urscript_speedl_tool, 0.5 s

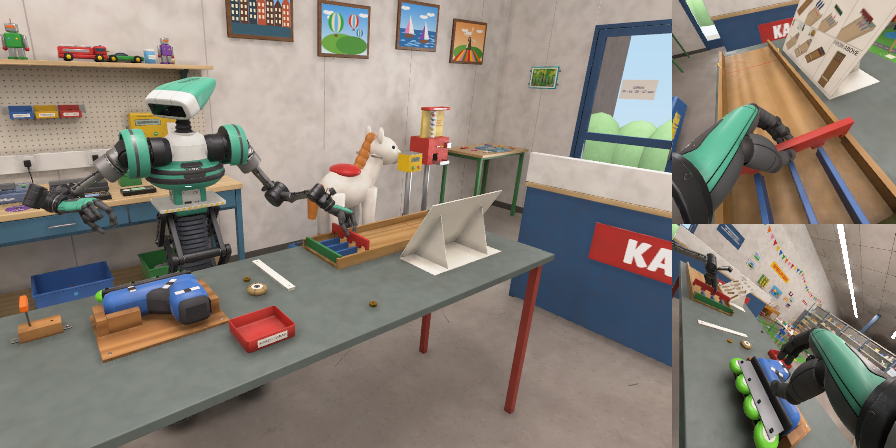R -719 454 1250, 59 81 -2, 81 -59 -2, 33, tips 15 23 124, 24 71 125, 6 71 125, -10 40 66, -21 39 60. L 70 615 1656, 26 87 -42, -84 0 -54, 7, tips 16 -34 125, 24 -57 126, 7 -56 125, -10 -43 56, -22 -42 51. Base. Camera 697, 1 33 94, 100 -2 0

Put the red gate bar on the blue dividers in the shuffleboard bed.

speedl(in_tool([0.000, 0.000, 0.000, 0.00, 0.00, 0.00]), a=5) # right
rq_move(166) # right
set_thumb([0.000, 0.000, 0.000]) # right
set_index([0.000, 0.000, 0.000]) # right
set_middle([0.000, 0.000, 0.000]) # right
set_ring([0.000, 0.000, 0.000]) # right
set_little([0.000, 0.000, 0.000]) # right
speedl(in_tool([-0.005, -0.001, 0.016, 0.02, 0.03, 0.01]), a=5) # left
rq_move(255) # left
set_thumb([0.004, -0.032, -0.018]) # left
set_index([-0.004, 0.016, -0.009]) # left
set_middle([-0.002, 0.013, -0.008]) # left
set_ring([0.000, 0.000, 0.000]) # left
set_little([0.000, 0.000, 0.000]) # left
set_base([0.000, 0.000, 0.000])
